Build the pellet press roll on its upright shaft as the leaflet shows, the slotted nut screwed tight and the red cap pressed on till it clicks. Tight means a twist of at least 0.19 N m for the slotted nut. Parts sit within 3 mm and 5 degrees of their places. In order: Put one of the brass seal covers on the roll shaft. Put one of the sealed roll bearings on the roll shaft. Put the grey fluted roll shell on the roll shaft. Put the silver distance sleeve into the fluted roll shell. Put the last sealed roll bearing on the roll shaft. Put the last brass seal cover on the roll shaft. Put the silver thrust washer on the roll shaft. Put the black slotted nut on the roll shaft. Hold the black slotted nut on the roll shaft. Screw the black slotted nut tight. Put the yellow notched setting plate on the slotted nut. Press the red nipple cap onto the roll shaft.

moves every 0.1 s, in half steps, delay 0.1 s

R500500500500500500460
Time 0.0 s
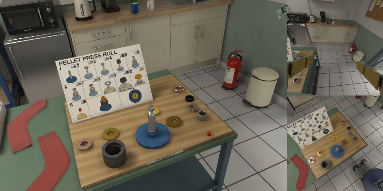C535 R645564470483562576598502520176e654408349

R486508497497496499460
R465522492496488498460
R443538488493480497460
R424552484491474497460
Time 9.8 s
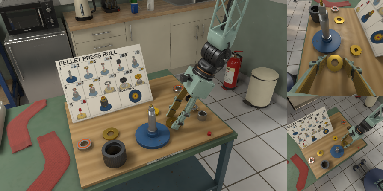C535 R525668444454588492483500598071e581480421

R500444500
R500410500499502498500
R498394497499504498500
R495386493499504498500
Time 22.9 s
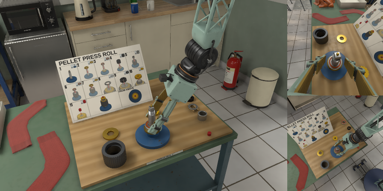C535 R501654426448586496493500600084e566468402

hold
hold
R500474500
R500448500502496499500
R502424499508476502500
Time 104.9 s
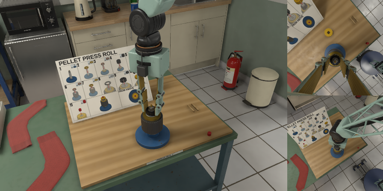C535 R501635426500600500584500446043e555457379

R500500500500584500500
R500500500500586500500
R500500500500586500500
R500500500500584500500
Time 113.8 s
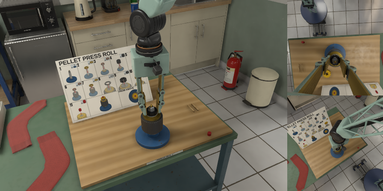C535 R501635426500600500401500488044e554457379

R500500500500584500500
R500500500500584500500
R500500500500584500500
R500500500500582500500
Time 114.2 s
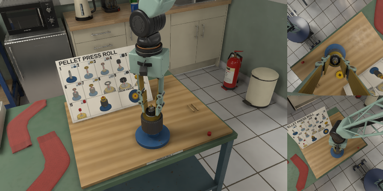C535 R501635426500600500412500548044e554457379

R500500500498584501500
R500500500500584500500
R500500500500584500500
R500500500500584500500
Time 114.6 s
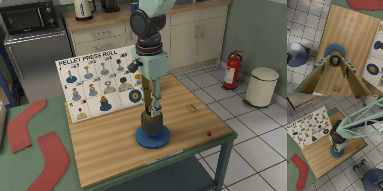C535 R501635426500600500455500590044e554457379

R500500500498584501500
R500500500500584500500
R500500500500586500500
R498500501500570500511
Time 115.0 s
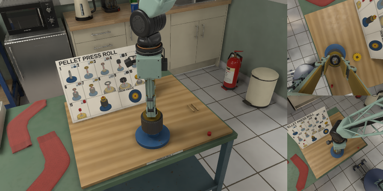C535 R501635426500600500514500599045e554457379

R500500500497536499500
hold
hold
R500500500500500500500
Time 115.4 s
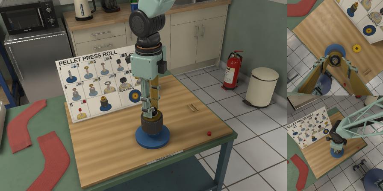C535 R500636426500600500545500589056e554457379

R500500500
hold
hold
R500474500
R500450500499498503500
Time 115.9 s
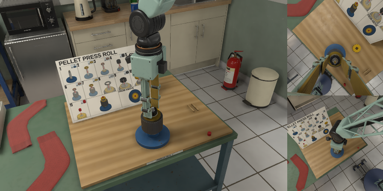C535 R501635426500600500545500589056e554457379

R501436504495490511500
R500444514492482520528
R503458532491480526500
R504470548493480529500
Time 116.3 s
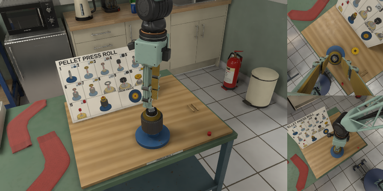C535 R500623428491600497537506593056e562450377

R505490560495482528500
R505502564498482528500
R504510563502482528500
R506514561506484527500
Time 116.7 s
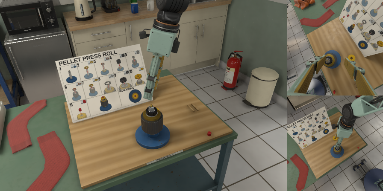C535 R501621439474596493522513597084e571449386

R505520560508484526500
R506522559511484524500
R505526557515484521500
R505534553516486520500
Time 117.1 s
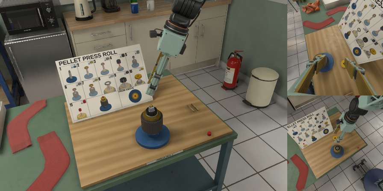C535 R502625451460591494508510599084e577454396

R504548555516488516500
R506562554513492513500
R503582547
R504594534
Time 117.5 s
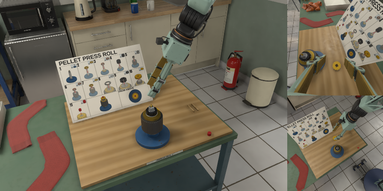C535 R503636462451587498499501600084e579462406

R502592520503500501500
R501578509
R501556502
R500536500
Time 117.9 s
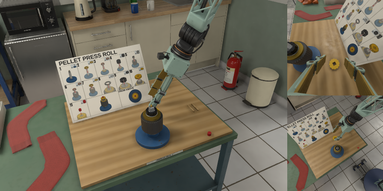C535 R503653465451587498498501600084e576476416

R502518499
R500508500
hold
hold
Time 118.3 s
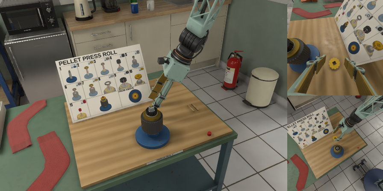C535 R503657465451587499498500600084e575480417

hold
R500516500
R498534501
R498544501
R498540501
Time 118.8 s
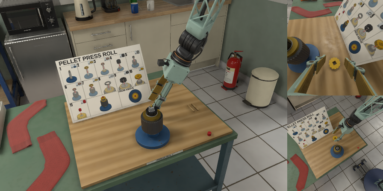C535 R503659465451587499498500600084e574482418

R500530500
R500522500501500502460
R500512500501502502460
R500504500500500500460
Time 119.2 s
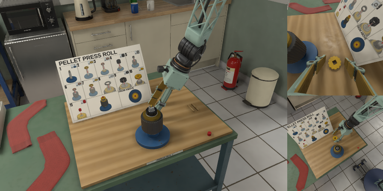C535 R503667465451587499498500600084e572488421

R500500500500500500500
R500500500500500500460
R500500500500500500460
R500500500500500500490
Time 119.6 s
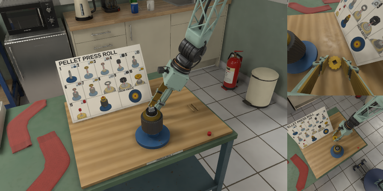C535 R503667465450587499499500600056e572488421

R500500500500500500490
R500500500500500500490
hold
hold
R500476500
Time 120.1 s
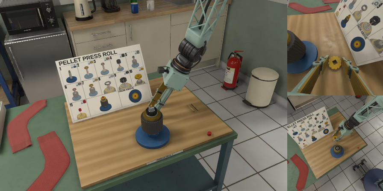C535 R503667465451587499498500600056e572488421

R500448500
R501414497500504500500
R501400494499506498500
R500390490499508498500
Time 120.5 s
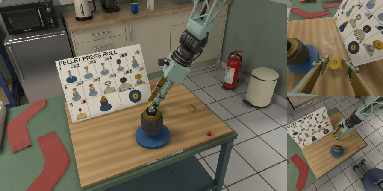C535 R503655465450587501501500600056e574481418

R500388486499510498500
R499392477499510498500
R497394468497510499500
R497404453497510499500
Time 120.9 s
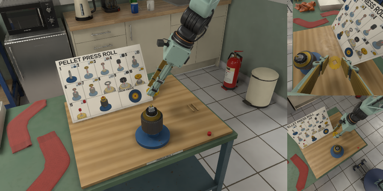C535 R503633462451587505508499600056e579462406

R496416437498510501500
R494442414500508500500
R494468400499508498500
R494490395497508499500
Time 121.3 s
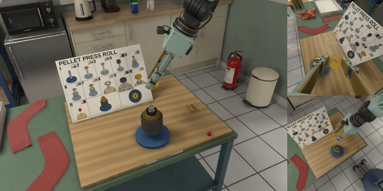C535 R502617447451587509516499599056e582446391

R493500398497508499500
R497514415497506499500
R496526437
R499530467497500499500
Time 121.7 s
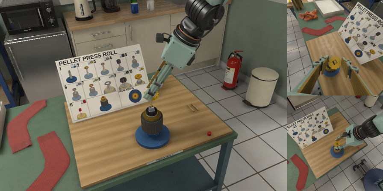C535 R501618428452587512522499597056e578440379

R501526487
R502516499
R501508502
R500502500
